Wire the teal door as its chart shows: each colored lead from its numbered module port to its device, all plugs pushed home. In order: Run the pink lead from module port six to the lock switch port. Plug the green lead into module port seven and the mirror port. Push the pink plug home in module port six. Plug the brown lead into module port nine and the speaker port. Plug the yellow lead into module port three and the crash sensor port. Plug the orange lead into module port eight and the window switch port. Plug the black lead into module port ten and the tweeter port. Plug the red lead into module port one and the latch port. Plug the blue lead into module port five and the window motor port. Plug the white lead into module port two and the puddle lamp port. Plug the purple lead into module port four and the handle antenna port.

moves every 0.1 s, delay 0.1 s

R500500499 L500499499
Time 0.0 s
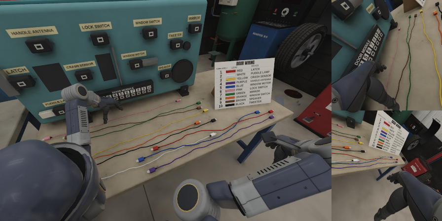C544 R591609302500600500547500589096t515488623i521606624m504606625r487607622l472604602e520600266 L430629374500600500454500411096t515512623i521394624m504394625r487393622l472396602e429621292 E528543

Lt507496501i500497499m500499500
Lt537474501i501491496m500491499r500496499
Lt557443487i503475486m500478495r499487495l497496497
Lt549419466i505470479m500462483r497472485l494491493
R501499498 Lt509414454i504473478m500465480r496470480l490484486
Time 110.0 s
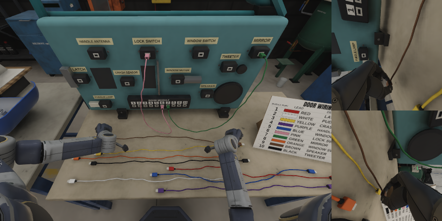C549 R598663331570571493510500600005t516532624i517558626m507545563r489543556l478542551e551635232 L410663337430571505493501400004t515468624i516441626m506455563r490458556l478459551e388582274 E500548

R500489470 L502489446e485497474
R499485471500499499500 L505486451500501501500e488493480
R497481475500497499500 L510481458500503501500
R494474481500493500500 L521474471499506501500
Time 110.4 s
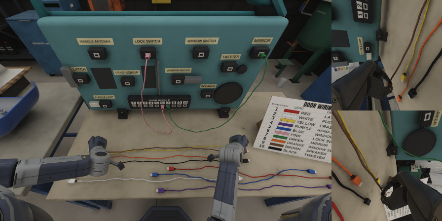C549 R597657319571571495508499600005t516532624i517558626m507545563r489543556l478542551e529629226 L412657317430571507491501400004t515468624i516441626m506455563r490458556l478459551e382580264 E500548

R490469487499490500500 L531469484499509501500
R487471491499486500500 L540471492499512500500
R485476494500483500500 L545476495500514500500e511500523
R485480495500483500500 L548481496500515501500e517506529
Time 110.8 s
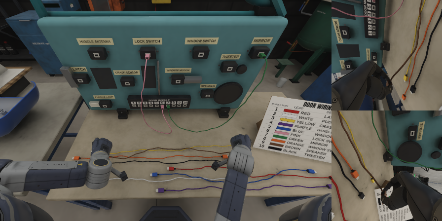C549 R591644316570570510487499599005t516532624i517558626m507545563r489543556l478542551e526627220 L428645312432571519474500403004t515468624i516441626m506455563r490458556l478459551e384578270 E500548

R485483495499483500500t504518494 L550484497500515501500e521512530
R484486496500483500500 L552487497500515500500e525515530
R484488497500484500500 L553488498500515500500e529516530
R485489498500484501500 L553490498500514500500e532516530
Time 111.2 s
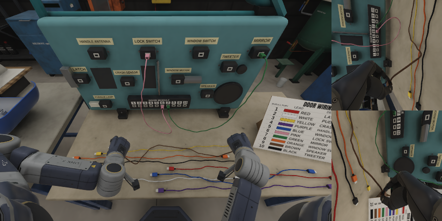C549 R584638315566570527463500593005t517532624i517558626m507545563r489543556l478542551e527626215 L451639312438570534453500412004t515468624i516441626m506455563r490458556l478459551e395584283 E500548

R485490498500483501500 L552492499500514500500
R485491498500483500500 L552493500500515500500
R485492498500483500500 L552494500500516500500
R485493499500482500500 L551495500500516500500e534505521
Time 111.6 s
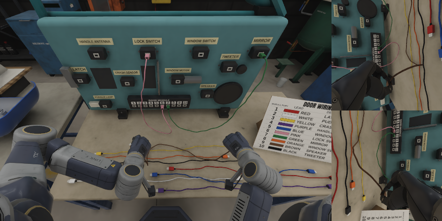C549 R576634315557570543440500580005t517532624i517558626m507545563r489543556l478542551e530627214 L474636313446570546434499425004t515468624i516441626m506455563r490458556l478459551e410590294 E500548

R486494500500482500500 L550496501500516500500e532501519
R487495501500482500500 L547496502501516499500e527498515
R488496501500481500500 L544497502500517499500e522494512
R489497502499481501500 L540497503500517500500
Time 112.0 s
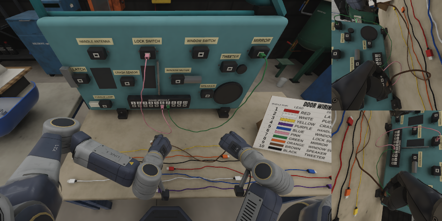C549 R570632316543570557420500560005t517532624i517558626m507545563r489543556l478542551e534630217 L495635314459570558418499443004t515468624i516441626m506455563r490458556l478459551e423589301 E500548

R490496503499481501500 L536498504500517500500
R492497505500481500500 L531500506500517499500
R493498506500482500500 L527500507500517499500
R493498507500482500500 L523500508500517499500e495483505
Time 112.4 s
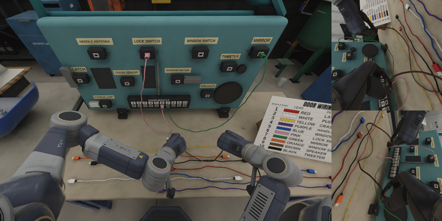C549 R565630319526570566407500536005t517532624i517558626m507545563r489543556l478542551e543633226 L510634317475570566406499465004t515468624i516441626m506455563r490458556l478459551e426585304 E500548

R495497509500481500500 L519501510500517499500
R497497512500481500500 L515503513500517500500
R497498516499482500500 L513503516500516500500
R497497524499486501500 L510504524500513499500
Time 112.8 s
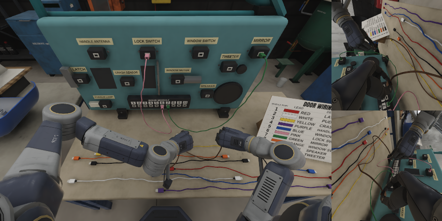C549 R563630325506571571400501508005t517532624i517558626m507545563r489543556l478542551e555635237 L518636323492570571401499489004t515468624i516441626m506455563r490458556l478459551e424578305 E500548

R497496533500490501500 L509506534500509499500e496482503
R497496542 L506508543e502485504
R498495548500498500500e530490533 L504509549500502500500
R498494551 L502509551
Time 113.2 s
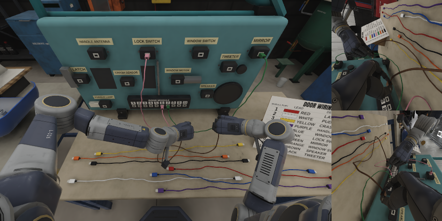C549 R561628342498571570400500498005t517532624i517558626m507545563r489543556l478542551e568632251 L522639341498570571400499498004t515468624i516441626m506455563r490458556l478459551e424572307 E500548

R499494551 L499509552
R498494551 L498510551
R499494549 L498509549
R499495539 L499506539
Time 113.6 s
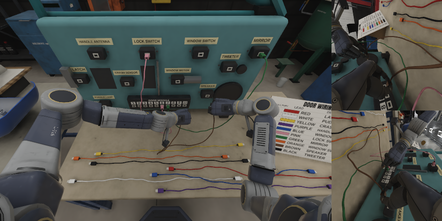C549 R561626365498571570400500498005t517532624i517558626m507545563r489543556l478542551e577624268 L522644364498570571400499498004t515468624i516441626m506455563r490458556l478459551e430569309 E500548

R500496527 L499504527
R500498513 L499501513
hold
L499499498
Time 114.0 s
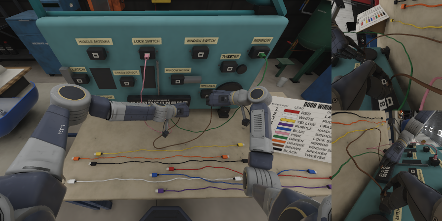C549 R560626372498571570400500498005t517532624i517558626m507545563r489543556l478542551e578621273 L521645371498570571400499498004t515468624i516441626m506455563r490458556l478459551e434567310 E500548

hold
hold
hold
hold
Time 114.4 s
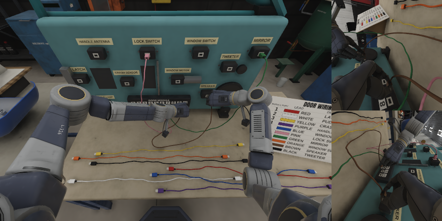C549 R561626372499571571400500498005t517532624i517558626m507545563r489543556l478542551e578621273 L521645371498570571400499498004t515468624i516441626m506455563r490458556l478459551e434568310 E500548

Rt501518495
hold
hold
R498498502501498497500 L499500502500502500500
